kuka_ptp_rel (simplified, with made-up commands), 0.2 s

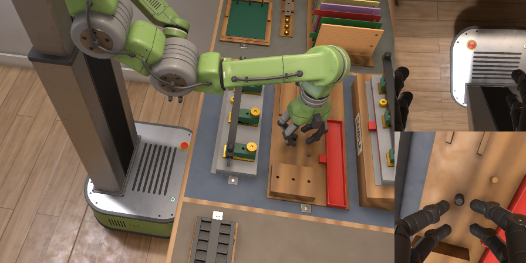R joints -4 -1 40 64 133 129 117, 516 -169 867, 0 0 -100, 94 34 0, 25, tips 18 -21 146, 18 21 147, -18 20 147, -18 -20 147. L joints -22 -32 -9 94 163 62 -85, 127 179 603, 0 0 -100, 0 -100 0, 126, tips 18 74 147, 18 -74 147, -18 -74 147, -18 74 147. Torso joints 774. Base. Camera 357 -750 1692, -10 55 -83, 99 17 -1

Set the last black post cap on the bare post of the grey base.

R: PTP_REL {A1 0.33, A2 0.22, A3 -1.22, A4 0.05, A5 1.22, A6 -1.53, A7 0.70}
R: GRIP(25.4)
L: PTP_REL {A1 -0.12, A2 -0.01, A3 0.00, A4 0.02, A5 -0.01, A6 0.00, A7 0.12}
